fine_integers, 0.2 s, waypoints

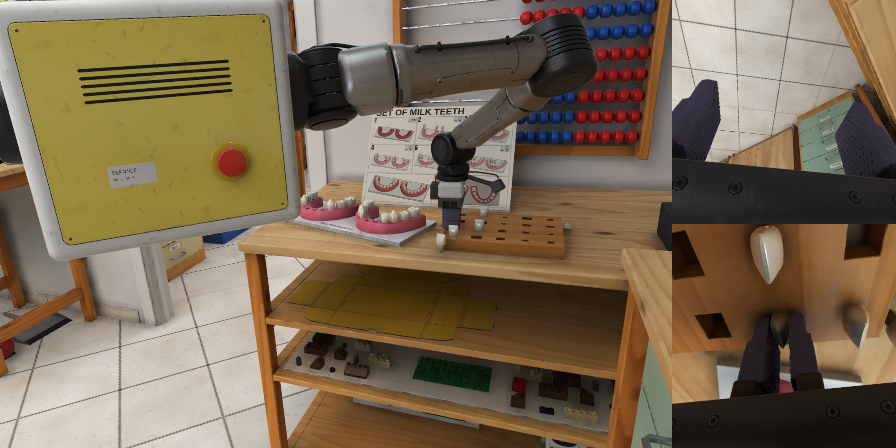R 228 -594 821, 1 0 -100, -78 63 0, 12. L 449 15 1140, 0 0 -100, 0 -100 0, 94. Base. Camera -673 18 1196, 89 -32 -32, -36 -93 -6
22774,-59392,82145,-13489,28287,19,1185,44857,1535,114029,31414,6,-7,9400,0,0,0

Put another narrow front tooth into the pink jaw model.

22774,-59391,84545,-13488,28285,21,695,44857,1534,114033,31414,6,-7,9400,0,3,0
